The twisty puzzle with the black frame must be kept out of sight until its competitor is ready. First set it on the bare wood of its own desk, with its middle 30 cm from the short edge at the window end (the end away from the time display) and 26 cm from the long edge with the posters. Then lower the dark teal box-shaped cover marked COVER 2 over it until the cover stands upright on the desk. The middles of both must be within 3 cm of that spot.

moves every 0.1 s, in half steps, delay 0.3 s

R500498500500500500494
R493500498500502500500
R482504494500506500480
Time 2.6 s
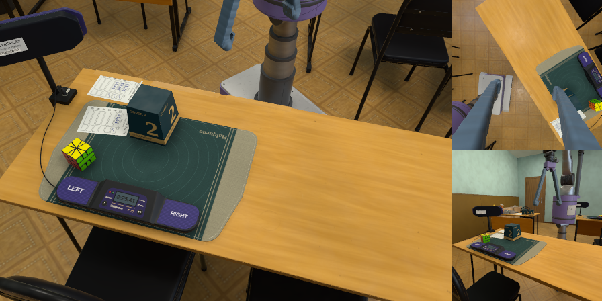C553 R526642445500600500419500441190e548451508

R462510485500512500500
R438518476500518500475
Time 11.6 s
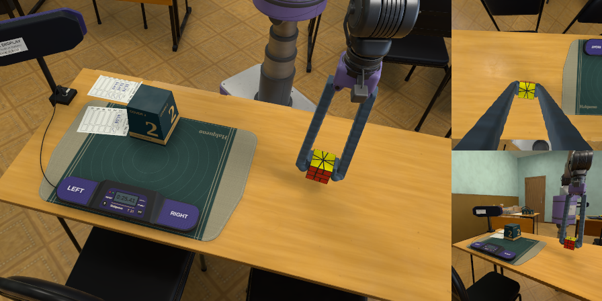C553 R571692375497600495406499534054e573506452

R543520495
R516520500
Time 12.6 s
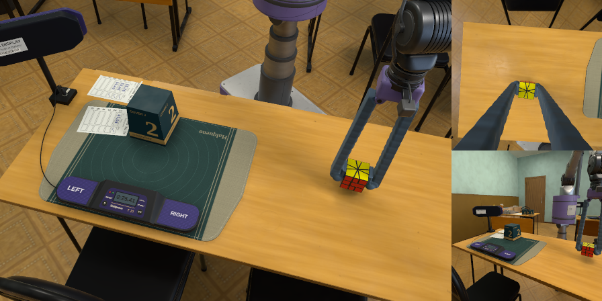C553 R587698373498600496405500531054e583512449

R497522500497500500500
R498514501
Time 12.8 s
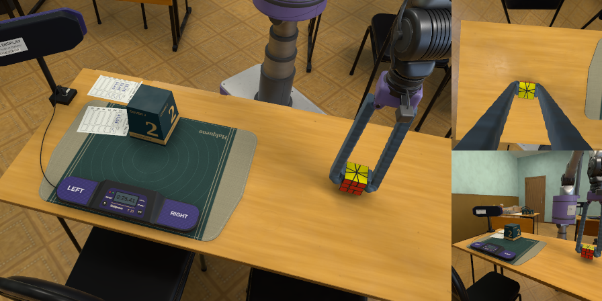C553 R587703372498600496405500531054e583515448

R500504503
hold
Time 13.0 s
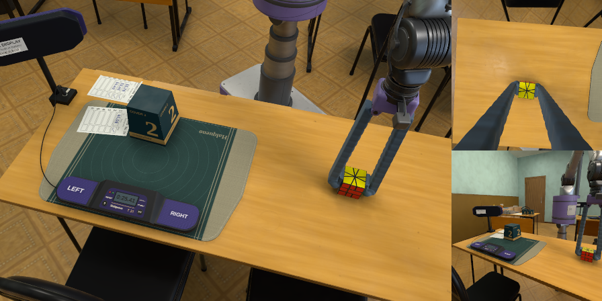C553 R587706372498600495405500531054e583518447

hold
R498496501
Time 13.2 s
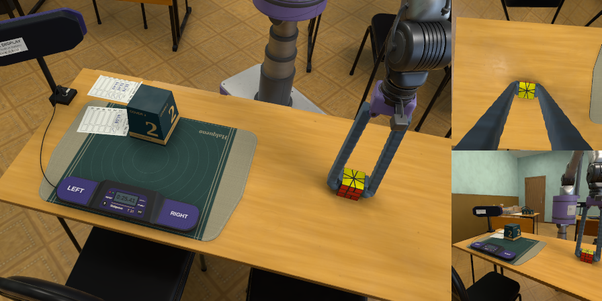C553 R587706372498600495405500531054e583518447

hold
hold
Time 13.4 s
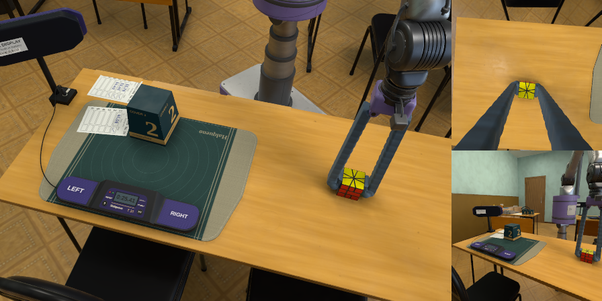C553 R587706372498600495405500531054e583518447

R500498500
R500498500500500500519
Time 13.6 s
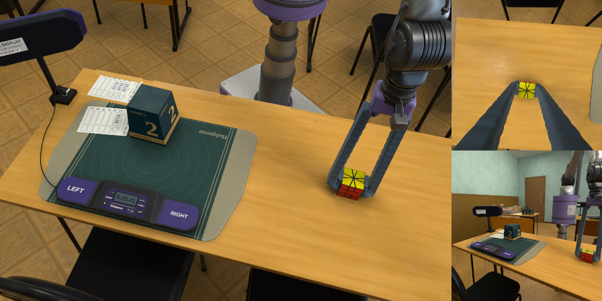C553 R587706372498600495405500531054e583518447

hold
hold
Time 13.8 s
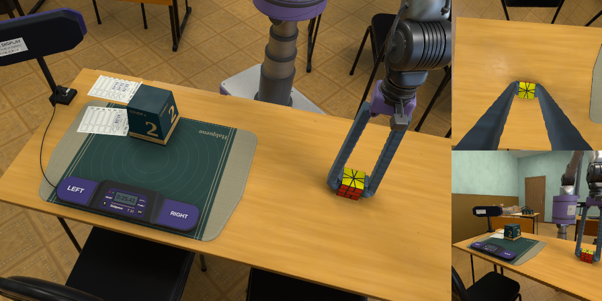C553 R587706372498600495405500531054e583518447

hold
R498490501500500500509
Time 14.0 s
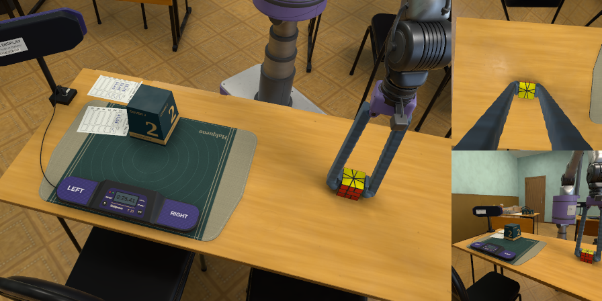C553 R587707372498600495405500531073e583518447

R498480501
R497462503
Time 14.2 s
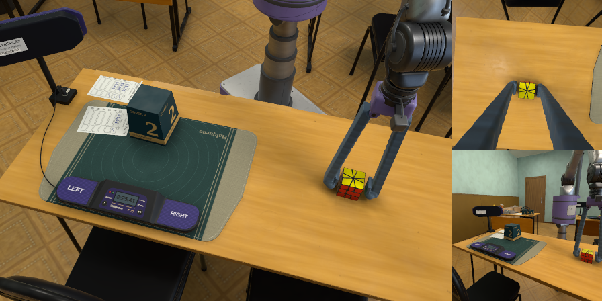C553 R587707372498600495405500531073e583518447

R494434505
R485412507500500500503
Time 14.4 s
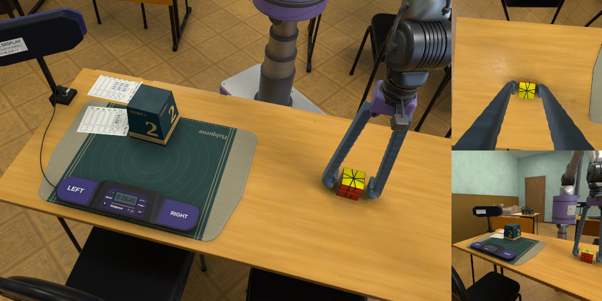C553 R587705372498600495405500531082e583517447

R472402513
R456408519503500500503
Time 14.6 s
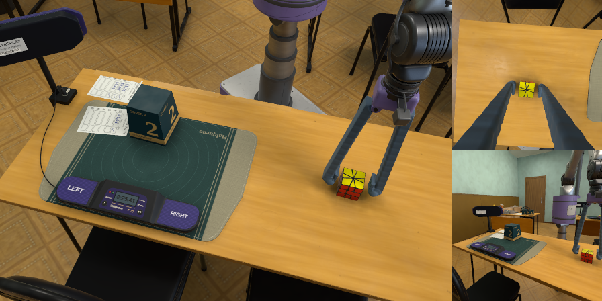C553 R587699372498600495405500531082e583512449

R438420526
R423436533503500500504
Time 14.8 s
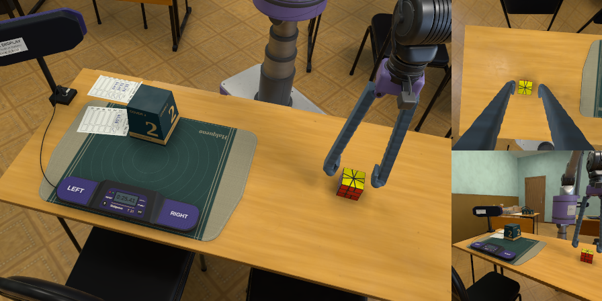C553 R584688374498600494405500531085e581504454

R410454539
R404470541503500500505
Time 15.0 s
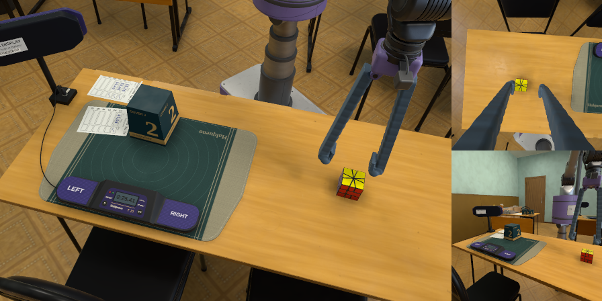C553 R577680376498600494405500531088e577497458

R401484541504500499500
R401490541503500500504
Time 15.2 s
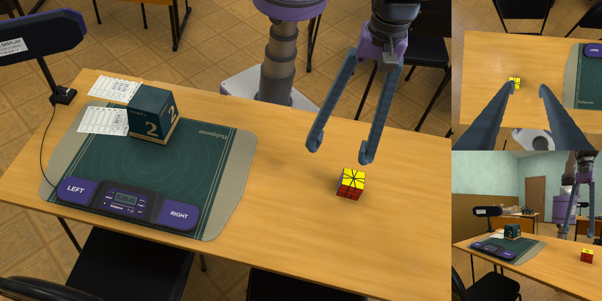C553 R568675380499600495405500531092e571491461

R401492541
R403492543504500502504
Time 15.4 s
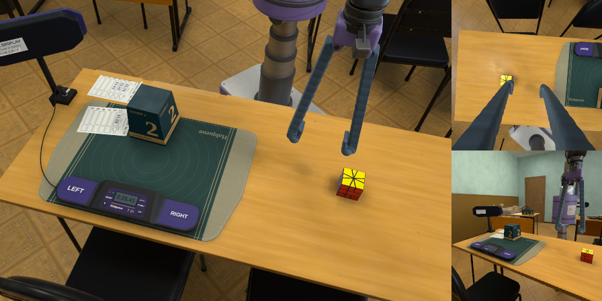C553 R557673385500600495405501531097e564489463

R403494543
R401496541504500502504
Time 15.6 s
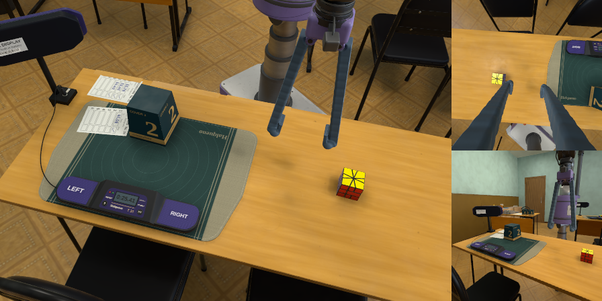C553 R546672389500600495405501531101e557487466

R401492541
R401492541501502502505
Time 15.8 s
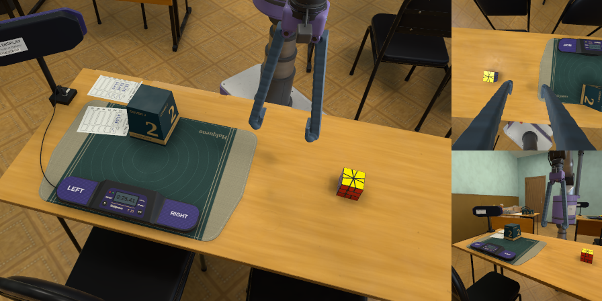C553 R535672393500600497405501531105e550486468

R401494541
R401492544503500503504
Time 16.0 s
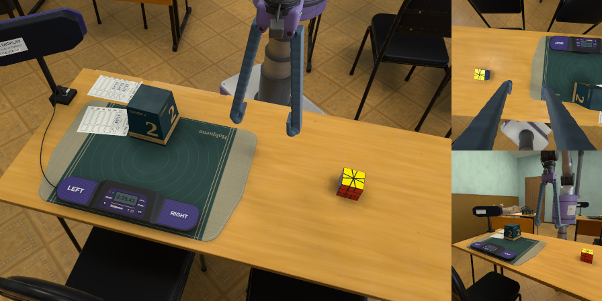C553 R525671398500600497405501530109e543485470

R401492541
R403492540503500503504
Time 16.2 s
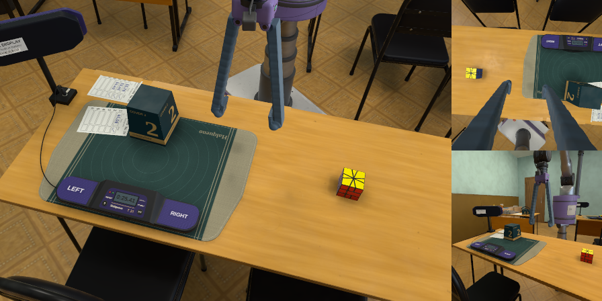C553 R514671402501600497405502531114e536484472

R400494542
R400494542501500502505
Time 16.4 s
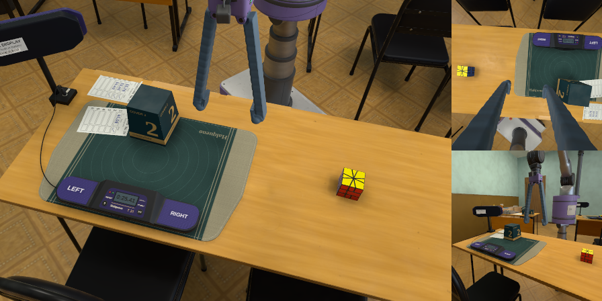C553 R503670407500600498405501531118e530484475

R401494541
R401494541503500503504
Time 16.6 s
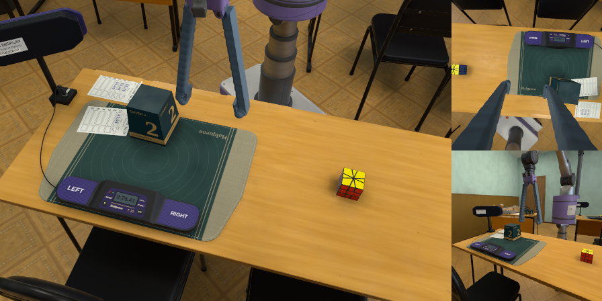C553 R492670411500600498405501531122e524484478

R401496541
R406500540503500503503
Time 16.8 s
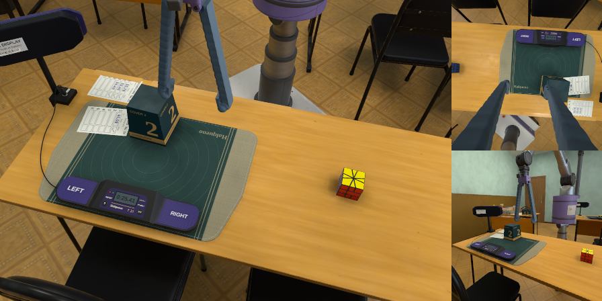C553 R481670415501600498405502531127e517485481

R413504536
R431510529501500502500
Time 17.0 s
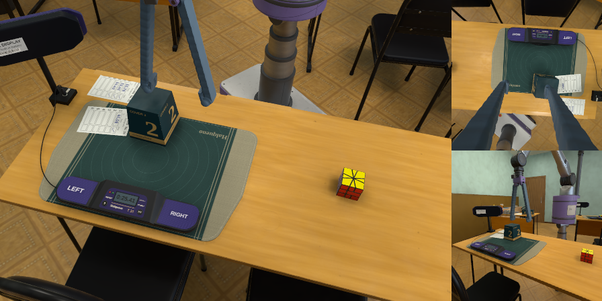C553 R470669420501600499405501531131e511486484

R463516515
R488518505
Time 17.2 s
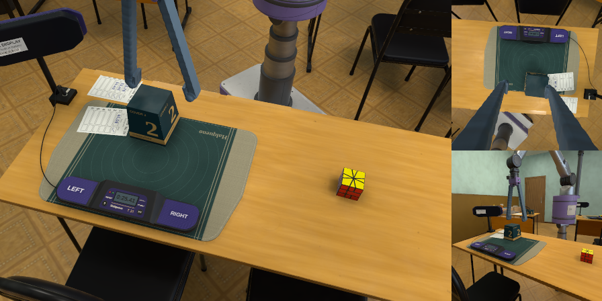C553 R460670424501600499405501531134e505488486

R500510500
hold
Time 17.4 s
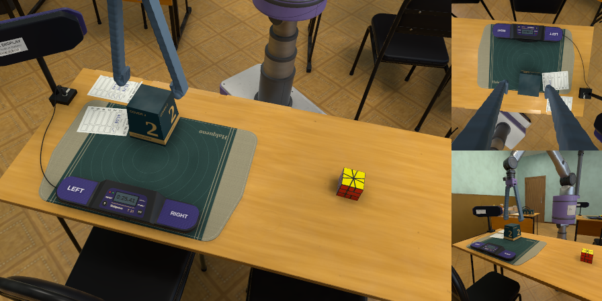C553 R456672426501600499405502531134e501490487

hold
R500498500
